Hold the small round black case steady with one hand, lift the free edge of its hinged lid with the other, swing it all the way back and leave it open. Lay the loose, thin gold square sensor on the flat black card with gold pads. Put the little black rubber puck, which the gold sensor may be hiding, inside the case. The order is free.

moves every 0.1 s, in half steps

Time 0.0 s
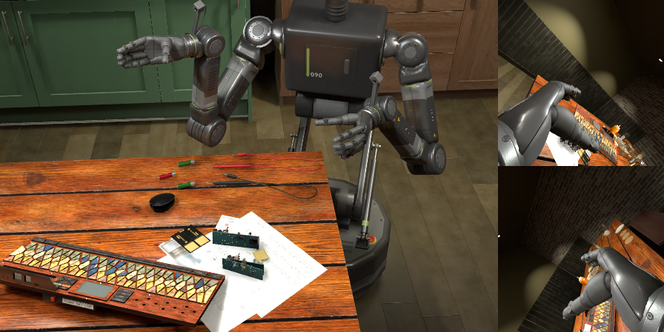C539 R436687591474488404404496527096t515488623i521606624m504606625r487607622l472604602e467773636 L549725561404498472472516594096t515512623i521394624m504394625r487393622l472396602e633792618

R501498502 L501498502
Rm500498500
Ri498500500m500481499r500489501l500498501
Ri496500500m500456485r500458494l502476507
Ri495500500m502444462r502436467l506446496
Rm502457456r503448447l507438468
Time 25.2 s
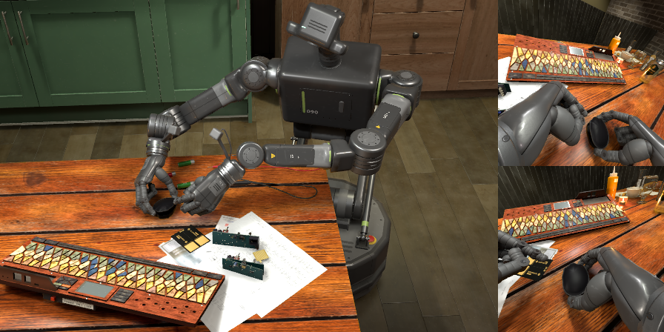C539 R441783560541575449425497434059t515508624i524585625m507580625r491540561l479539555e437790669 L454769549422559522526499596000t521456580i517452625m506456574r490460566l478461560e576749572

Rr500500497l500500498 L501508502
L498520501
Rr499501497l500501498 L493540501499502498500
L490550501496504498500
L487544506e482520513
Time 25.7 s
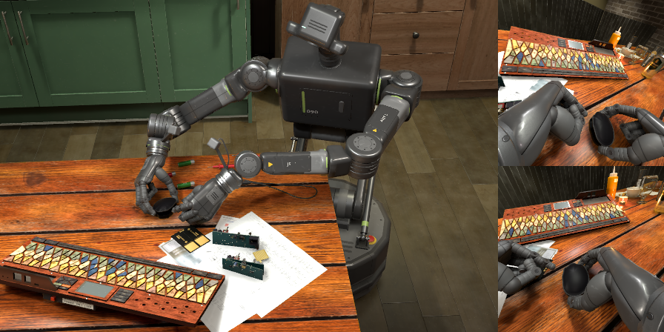C539 R441783560541575449425497434059t515508624i524585625m507580625r490541557l479540552e437790669 L452778549423560522528500596000t521456580i517452625m506456574r490460566l478461560e575753573

Rr500501499l500501499 L488526510500502500500
L487510516500502500500
L490502513500504500500
Rr500501499l500501499 L492492512500504503500
L492484512501504504500
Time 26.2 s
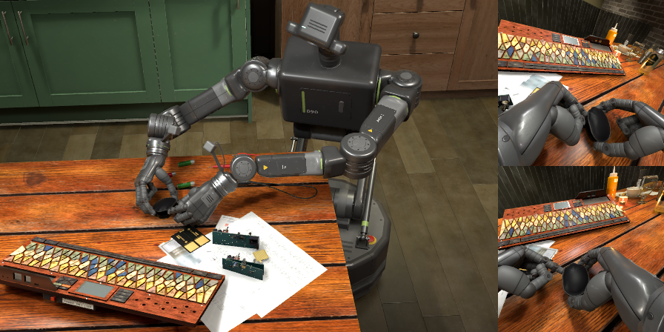C539 R441783560541575449425497434059t515508624i524585625m507580625r490542556l478542551e437790669 L448780552423559525531500595000t521456580i517452625m506456574r490460566l478461560e572754575

L492480512502506506500
L492476515504508507500
L490476516503510510500
L489476518505512512500
L487478519505514512500
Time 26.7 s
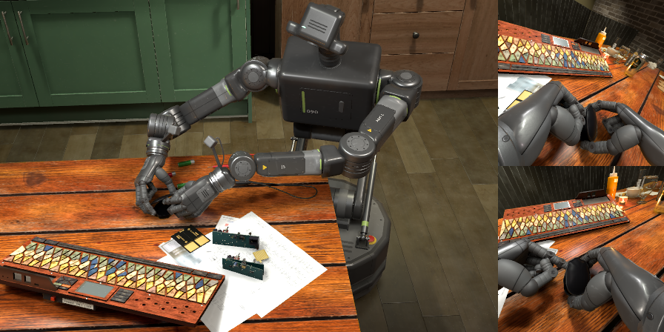C539 R441783560541575449425497434059t515509624i524584625m507580625r490542556l478542551e437790669 L445775555422553532538500593000t521456580i517452625m506456574r490460566l478461560e571754575

L487482522505516512500
L487488525505518512500
L485492526505518512500
L485496526506516510500e483512514
L487500525506514510500e482512516
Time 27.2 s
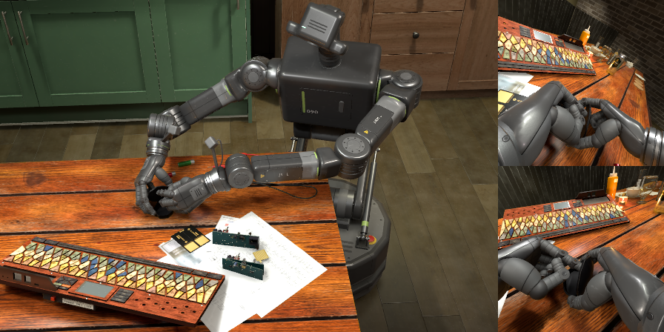C539 R441783560541575449425497434058t515509624i524584625m507580625r490542556l478542551e437790669 L441773561423544546551500586000t521456580i517452625m506456574r490460566l478461560e568757577

L490500522505514509500e482516516
L491502521504512507500e482520518
L493504516504510505500e482518518
Rt499507500r500501500 L495504515503508503500e485514516
Rt499508500i499494500m500493499 Li500501500
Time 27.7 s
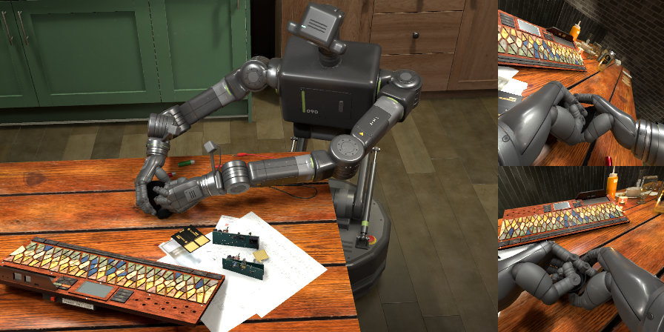C539 R441783560541575449425496434052t514513624i524583625m507579625r490543556l478542551e437790669 L438774565425538555559500581000t521456580i517452625m506456574r490460566l478461559e564760581

Ri499493500m500493500
Rt502507500 Li500501500
Rm500494499
hold
Rt501504500i500497500m500497499
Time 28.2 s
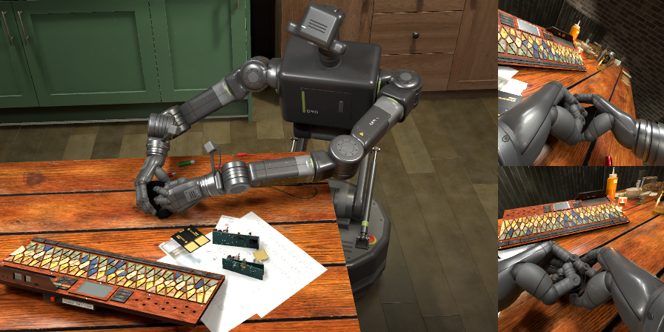C539 R441783560541575448425496434050t514514624i524581625m506578625r490543556l478542551e437790669 L438774565425538555559500581000t521456580i517453624m506456574r490460566l478461559e564760581

Rt500501500i499500500m500500501
Rt500499500i500501500m500501500
Rt500498500i500502500m500502500
Rt500497500i500503500m500503500 Ll500499501
Rt501497500i500503500m500503500 Li499500500
Rt502492500i500509500m500512500r500499502l500499501 L501498504
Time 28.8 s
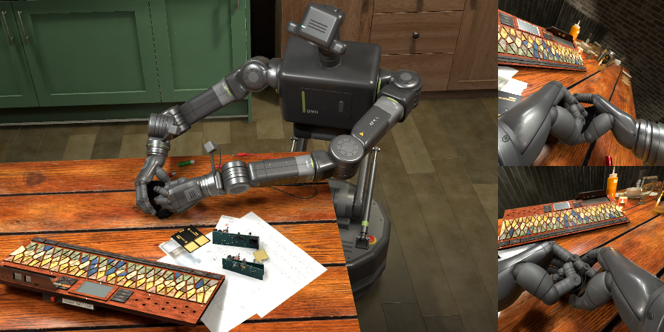C539 R441783561541575449425496434057t513510624i524584625m506581625r490543556l478542551e437790669 L438774565425538555559500581000t521456580i517453624m506456574r490460566l478461560e564760581

Rt502485500i499516500m500519500r500498506l501498505
Rt503482499i499518499m500521499r500499504l500499503 Li499499500
Rt503485498i499508499m499517498r500497504l501498506
Ri500499500m499510499r500498504 Ll499500499
Rm500501500 Ll499501499
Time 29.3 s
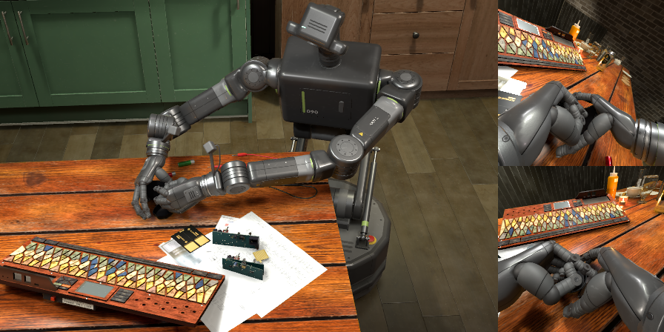C539 R441784560541575449425497434096t516490623i523599625m506605624r490540563l479539558e437791669 L438774566426538555559500581000t521456580i518454624m506456574r490460566l478461560e564760581

Rt501500500i501497500m500494501l500500502
Rt500502501m500492501r500500502 Li499497501
Rt500504502i500499500m500494501l500500501
Rt500504501m500496500r500501501 Li499497501
Rt500505501m500497500r500501501 Li499497501
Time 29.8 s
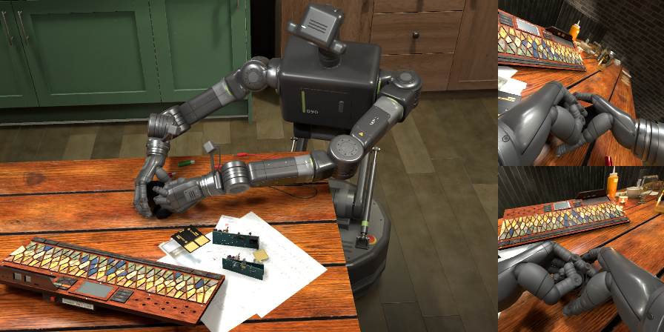C539 R441783560541575449425497434089t516493624i524596625m506597625r490540566l478539559e437790669 L438774566425538555559500581000t521456580i517452625m506456574r490460566l477461559e564760581

Rt500505501m500499500 Ll501500500
Rt499504501 Li499499500
Ll501500501
hold
R501498502t500502500
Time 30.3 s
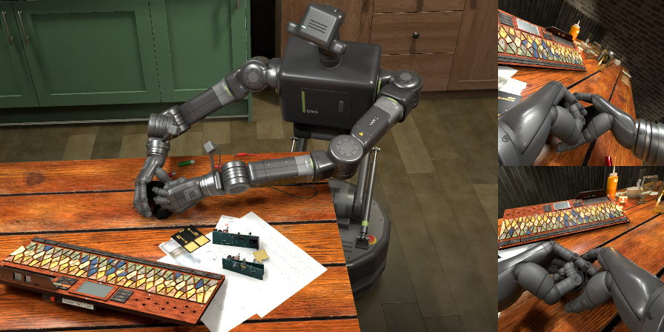C539 R441783560541575449425497434084t515497625i524596625m506596625r490540566l478539559e437790669 L438774566425538555559500581000t521456580i517450625m506456574r490460566l478461560e564760581

R500498506
R498496510 Li500501499l499499500
R492494518 L506496498i500502499
R487490525t500499500 L508492493i500504499
R480480535 L515484487500498500500i500501500e508484491
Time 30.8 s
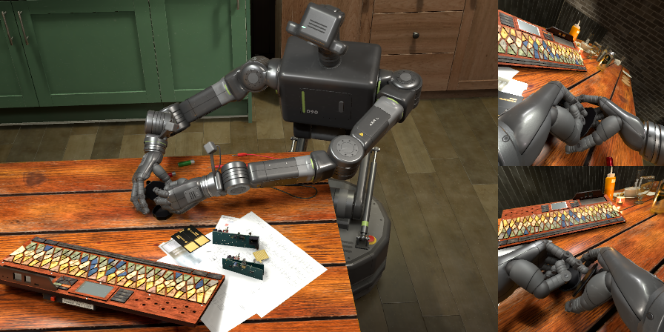C539 R439783563541575449425497434083t515498625i524596625m506596625r490540566l478539559e437790672 L438774565426538555559500581000t521456580i517452624m506456574r490460566l478461560e564760581

R474468543503496500500 L521476482500496500500i500503499l500501500e517472483
R471442543504490502500 L536460472497490497500i500499500
R472418535507482502500 L548444464495484494500i500498501
R483408520510474505500 L563432457493478492500i500498501e558408460
R494414505509466508500 L570428456495476491500e562422468
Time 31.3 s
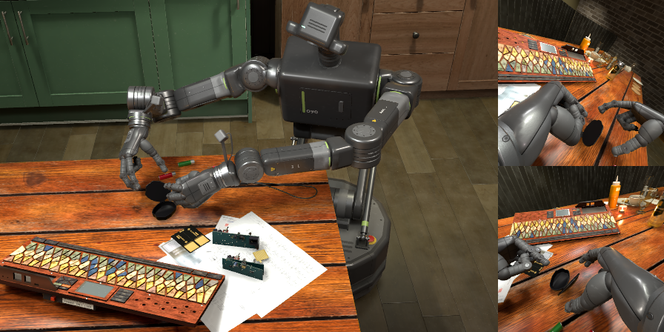C539 R432768572545578457433499426084t515497625i524596625m506596625r490540566l478539559e431778675 L447764556422542546550500586000t521456580i518453624m506456574r490460566l478461560e575744573

R505430493509462511500 L580430458497474490500i500499500e569444470
R511446485506462510500 L588436464498472491500
R516458479505464512500 L594446472498472494500
R520460475505464512500 L600450478499472496500
R525462474505462515500 L603456482499472496500i499498501e582466485
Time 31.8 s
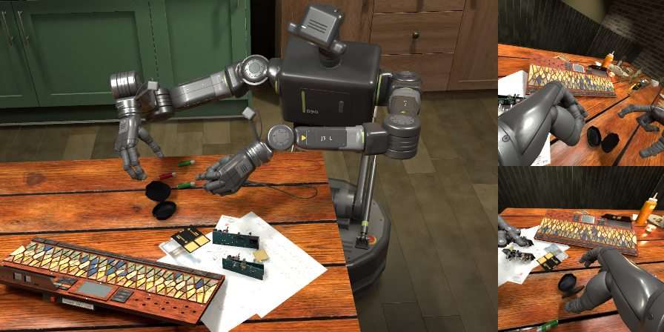C539 R435754568548586480464499407084t515497625i524596625m506596625r490540566l478539559e428767660 L472748546416549523526500597000t521456580i518455624m506456574r490460566l478462560e595732566

R526464472505462515500 L605458484499472496500e582468491
R528468471502462514500 L606462485500472494500e578468496
R529472470502464514500 L607466487500472494500e575470501
R532478467502464514500 L608470491500470494500e575474504
R537478466502464514500 L610474493502470496500e573474508
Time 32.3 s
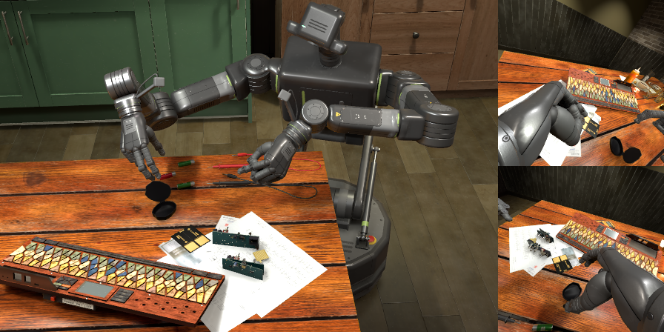C539 R442748561540591497497498400084t515497625i524596625m506596625r490540566l478539559e432760641 L499739542415552500500500600000t521456580i517453624m506456574r490460566l478462560e616724565

R538486465500464513500 L610482496502470496500e570478511
R541488462499462514500 L611486500500470494500e573480514
R546492461497462515500 L612490504500472494500e571488515
R548496461495464515500 L612496507502472496500e571488518
R550500460496464514500 L611500510502470496500e565492521
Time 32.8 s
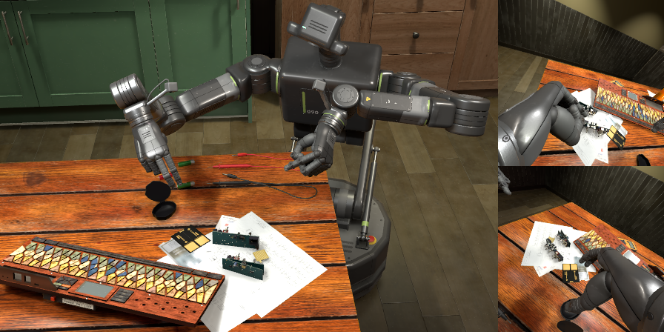C539 R453747551528596507530498404084t515497625i524596625m506596625r490540566l478539559e439755627 L527737541419554478474500597000t521456580i517453624m506456574r490460566l478462560e635719570

R549500458496464514500 L610502511503470495500e562492523
R547498462496466514500 L604504511503474495500e558496524
R542498466495470512500 L594504509503476495500e554500522
R533498474497476508500 L570502508502482496500e540498519
R523500483498484507500 L545502506502488499500
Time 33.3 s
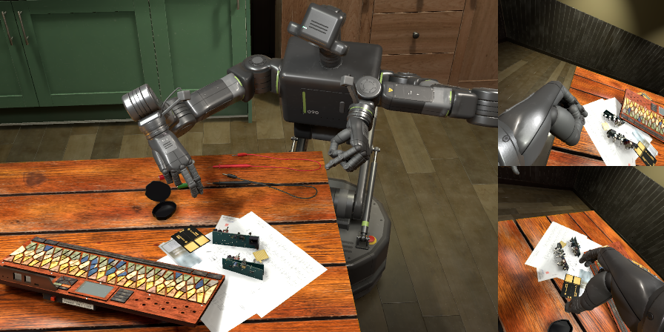C539 R462747543516598510554500416084t515497625i524596625m506596625r490540566l478539559e447750616 L550738543426557463455500589000t521456580i517453624m506456574r490460566l478462560e650718576

L521498503502494499500
R503500500
hold
L498500501
hold
Ri500501500
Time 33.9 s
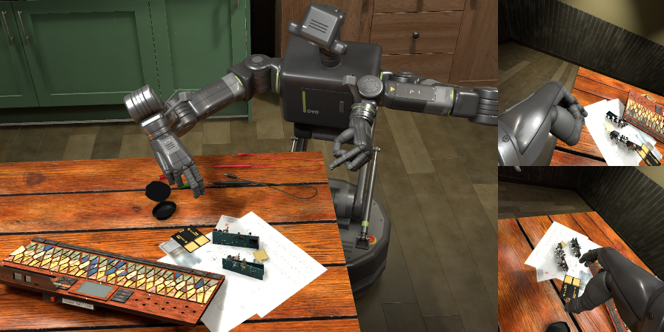C539 R463747542514598510555500417084t515497625i524596625m506596625r490540566l478539559e448749615 L551738543427557462454500589000t521456580i517453624m506456574r490460566l478462560e651718577

Rt500498500i498503500m499489499
Rt500495499i495506499m499464486
Rt500492499i493507499m499451462
Rt500493499i494506499m501462454
Rt500495499m501482467
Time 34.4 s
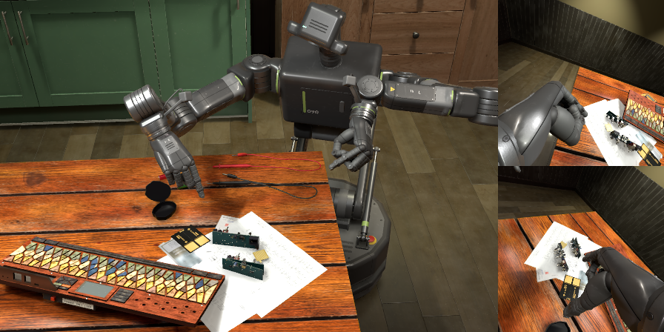C539 R463747542514598510555500416072t515489623i516605624m505546584r490540566l478539559e448749615 L551738543427557462454500589000t521456580i517453624m506456574r490460566l478462560e651718577

Rm501496488
Rm500499494
hold
R506498500500498500500t500505501i499495501
R510500497497494500500t500511501i499490501
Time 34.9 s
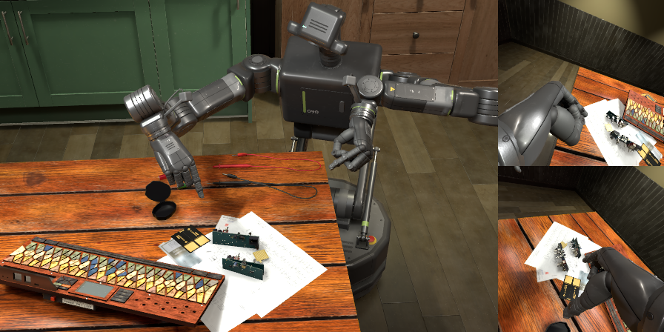C539 R463747542514598510555500417070t515489623i516603625m506544575r490540566l478539559e448749615 L551738543427557462454500589000t521456580i517453624m506456574r490460566l478462560e651718577

R521504490496486501500t500511501i499488501
R529510485493480504500t500511500i500491500
R540514479490474506500t500510495i500491492
R549518474487468506500t500512487i500490486
R552520471487464506500t501512483i501489483
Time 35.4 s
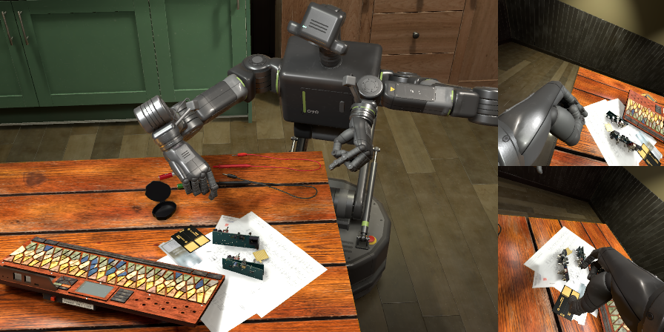C539 R471751537510599505570497429040t515508620i515584619m506544575r490540566l478539559e452750611 L551738543427557462454500589000t521456580i517453624m506456574r490460566l478462560e651718577

R552522471487464506500t501509486i502492488
R553520473487466506500t500505493i501497495
R553520473487466506500t499500500i500501500
R552520471488466508500t500502500i500499500
R552520471488464508500
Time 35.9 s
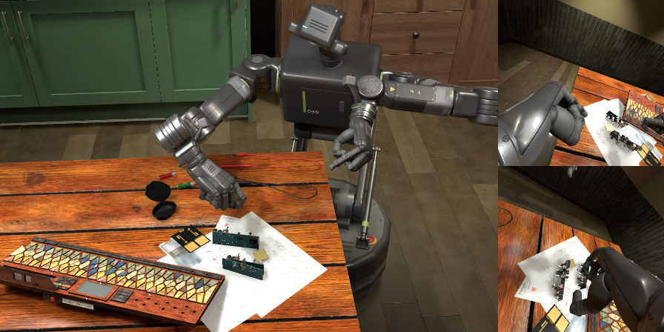C539 R485757528504600495590495457028t516517608i516577608m506544575r490540566l478539559e461750604 L551738543427557462454500589000t521456580i517453624m506456574r490460566l478462560e651718577

R550520473487464506500
R550520473487464506500
R550522473487466506500
R550520473487466506500
R550524473487464506500
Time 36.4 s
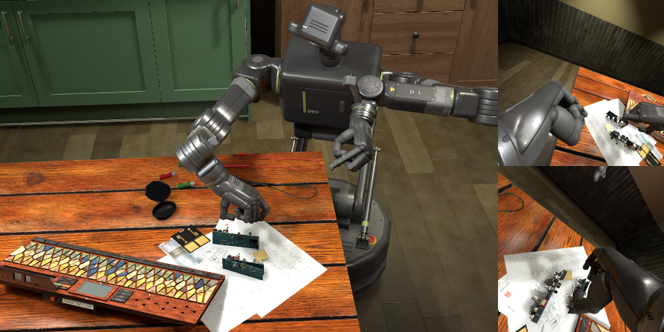C539 R498763520502599485599497488026t516518607i516576608m506544575r490540566l478539559e473748597 L551738543427557462454500589000t521456580i517453624m506456574r490460566l478462560e651718577

R549528474487466506500
R541540478488470505500
R529552485493478504500
R518554493494488502500
R507544499
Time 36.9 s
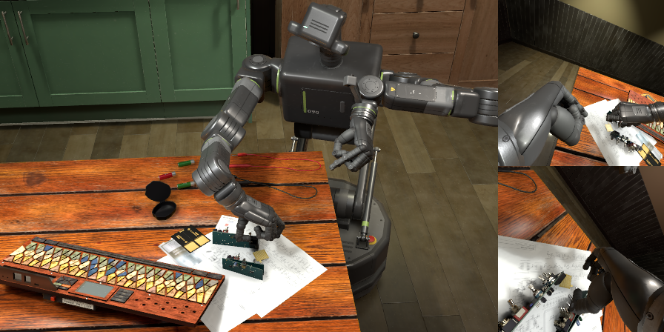C539 R506775515502598478600500508026t516518607i516576608m506544575r490540566l478539559e482748594 L551738543427557462454500589000t521456580i517453624m506456574r490460566l478462560e651718577

R501528504
R498510504500500500500 L500496503
hold
hold
hold
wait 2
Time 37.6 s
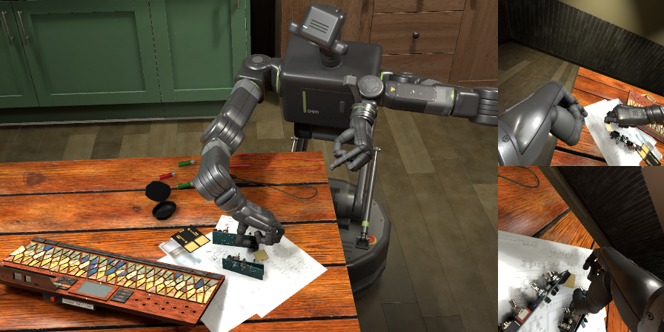C539 R506777515502597478600500508026t516518607i516576608m506544575r490540566l478539559e482751594 L551738543427557462454500589000t521456580i517453624m506456574r490460566l478462560e651718577

R500498506
R498498507
hold
hold
hold
R501506504
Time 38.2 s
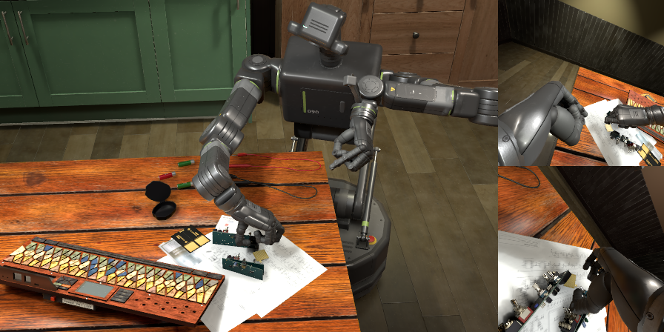C539 R506777516502597478600500508026t516518607i516576608m506544575r490540566l478539559e481751594 L551738543427557462454500589000t521456580i517453624m506456574r490460566l478462560e651718577

R501516504
R501524504
R503526503
R503524503
R501524504
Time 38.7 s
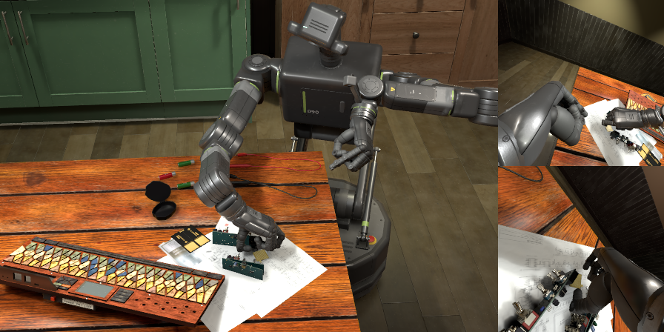C539 R506783516502597478600500508026t516518607i516576608m506544575r490540566l478539559e481756595 L551738543427557462454500589000t521456580i517453624m506456574r490460566l478462560e651718577

R500522503
R500516503
R501508504
R501502504
hold
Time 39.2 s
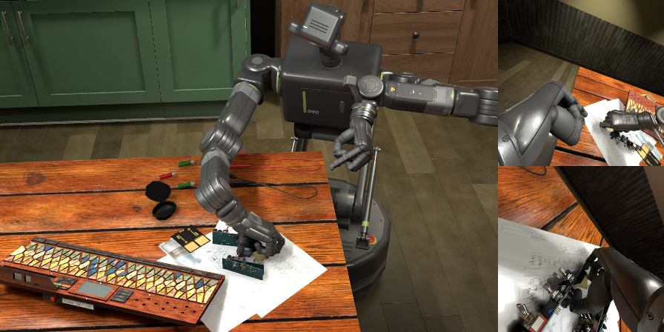C539 R506787516502597478600500508026t516518607i516576608m506544575r490540566l478539559e480758595 L551738543427557462454500589000t521456580i517453624m506456574r490460566l478462560e651718577

hold
Rt500504500i500495500
hold
Rt501504499i501495500
Ri501495500
Ri501495500
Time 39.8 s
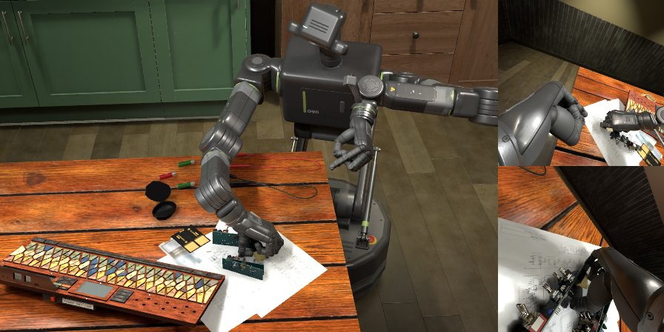C539 R506787516502597478600500508020t517522607i517570608m506544575r490540566l478539559e480758595 L551738543427557462454500589000t521456580i517453624m506456574r490460566l478462560e651718577

Rt500499500i500495500
Ri500499500
Rt500501500i500500499m500500498r500500499l500500499
Rm500500497r500500498l500500498
Rt500502500i500498499r500500497
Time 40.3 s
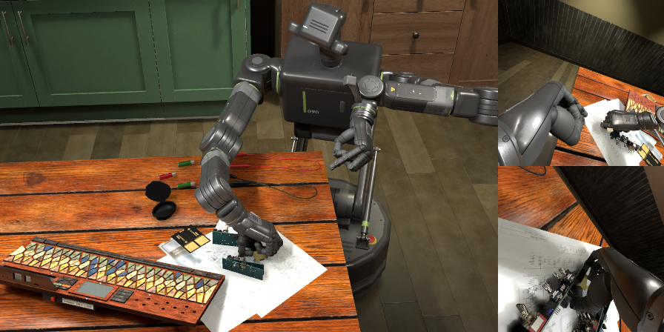C539 R506787516502597478600500508017t517523606i517567607m506544573r490540565l478539559e480758595 L551738543427557462454500589000t521456580i517453624m506456574r490460566l478462560e651718577

Rm500500498l501501498
hold
Rm500500499
R500498503
R500492503r500500499
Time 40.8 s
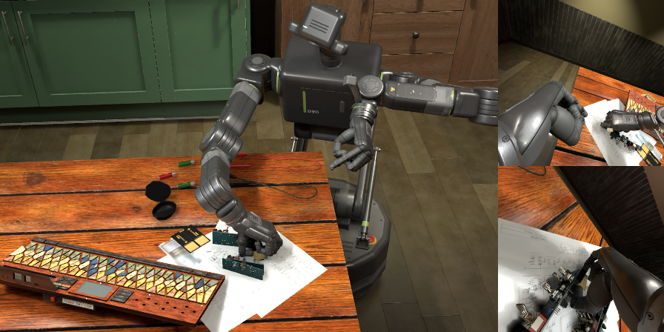C539 R506787516502598478600500508016t517524606i517566607m506544571r490540563l479540557e480758595 L551738543427557462454500589000t521456580i517453624m506456574r490460566l478462560e651718577

R500486503
R500476503
R500468503t500501500
R501454504
R500446506
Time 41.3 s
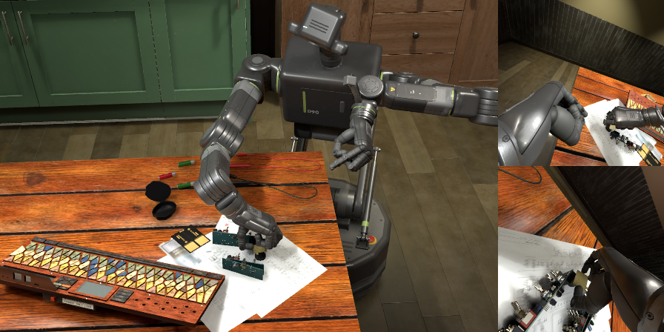C539 R506781516502597478600500508015t517524607i517566607m506544571r490540562l479540557e481754594 L551738543427557462454500589000t521456580i517453624m506456574r490460566l478462560e651718577

R498450504t500501499i500498500
R500462503
R500480503
hold
hold
hold
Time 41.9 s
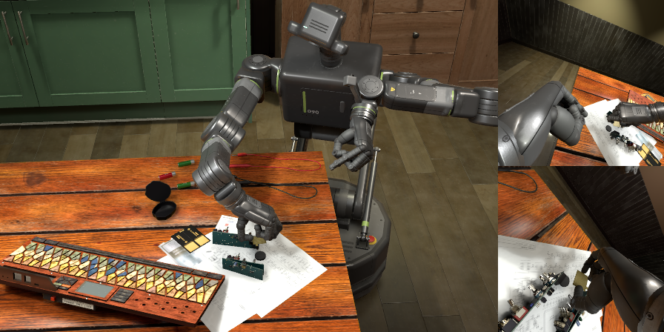C539 R506774516502598478600500508015t517524606i517566608m506544571r490540562l479540557e482748594 L551738543427557462454500589000t521456580i517453624m506456574r490460566l478462560e651718577

R489496509502504499500
R475494514504510499500
R449494523509518498500e461506515
R428492533513524497500e447506522
R410492540517530496500e443508525
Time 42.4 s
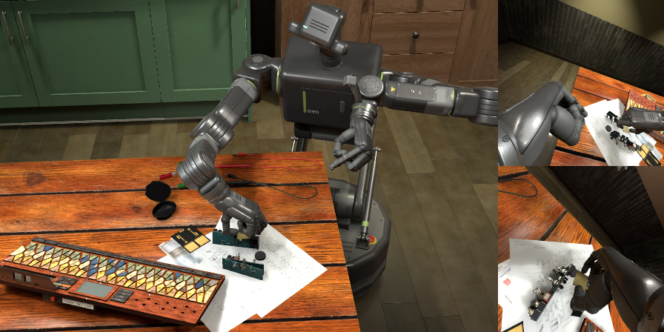C539 R495772520501599485600498494015t517524606i517566608m506544571r490540562l479540557e474750597 L551738543427557462454500589000t521456580i517453624m506456574r490460566l478462560e651718577

R405490542519534494500e444506527
R402490542520536496500
R402490542520534496500
R399490542520534496500
R403496541517534496500
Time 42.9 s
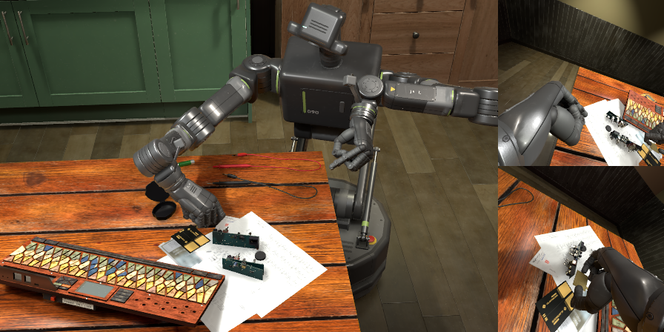C539 R469771530503600502593498464015t517524606i517566608m506544571r490540562l479540557e461751604 L551738543427557462454500589000t521456580i517453624m506456574r490460566l478462560e651718577

R424516534514528498500
R444540527511520498500
R471556515507510499500
R490560506
R501550502
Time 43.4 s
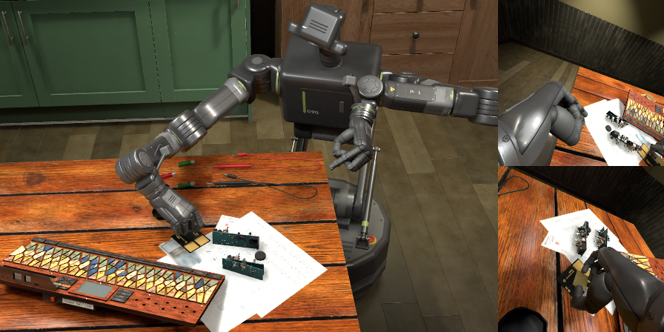C539 R459782535505600508588500452015t517524606i517566608m506544571r490540562l479540556e455756609 L551738543427557462454500589000t521456580i517453624m506456574r490460566l478462560e651718577

R503534503498500501500
R503522503
R503518503
hold
hold
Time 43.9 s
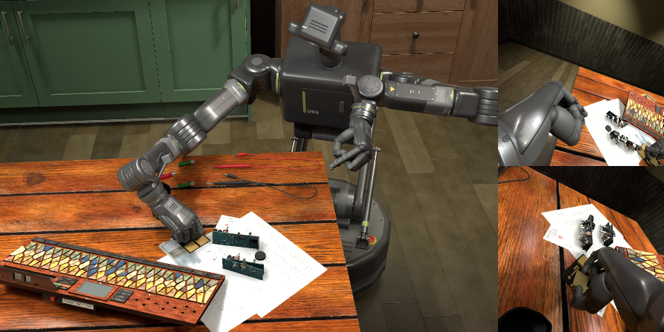C539 R459788535504600508588500452015t517524606i517566608m506544571r490540562l479540556e455761610 L551738543427557462454500589000t521456580i517453624m506456574r490460566l478462560e651718577

hold
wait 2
R504498502
hold
hold
R501498502
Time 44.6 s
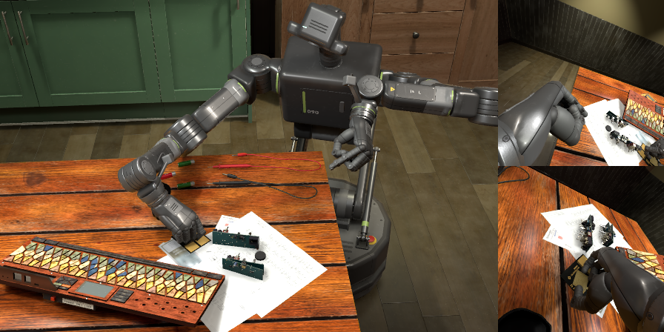C539 R459788535504600508588500452015t517524606i517566608m506544571r490540562l479540556e455761610 L551738543427557462454500589000t521456580i517453624m506456574r490460566l478462560e651718577

hold
hold
hold
Ri500499500
Rt500499500i500501500
Rt500498500i500502500
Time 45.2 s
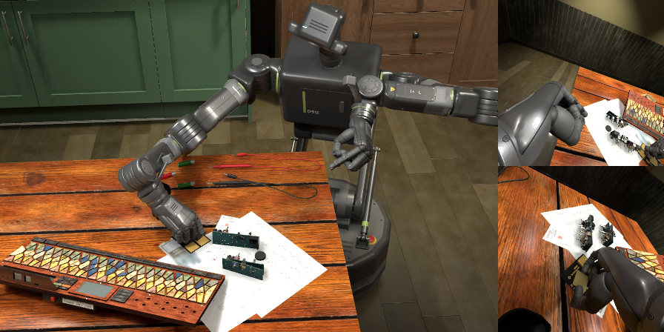C539 R459788534504600508588500452015t517525606i517566608m506544571r490540562l479540556e455761610 L551738543427557462454500589000t521456580i517453624m506456574r490460566l478462560e651718577

Rt500497500i500503500
Rt499495500i499507500m500500501r500500501l500500501
Rt499494501i499508500m500500502r500500502l500500502
Rt499496500m500500503
Rr500500502
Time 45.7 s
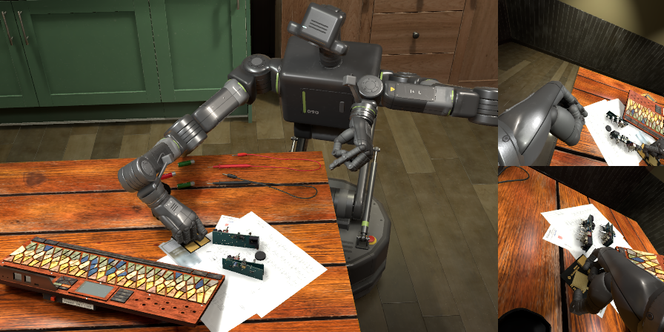C539 R459788534504600508588500452027t516518607i516575608m506544573r491540564l479540558e455761610 L551738543427557462454500589000t521456580i517453624m506456574r490460566l478462560e651718577

Rl500499501
Rm500500501r500500501
Rl500499501
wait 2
R503486503
R503474503
R501452502
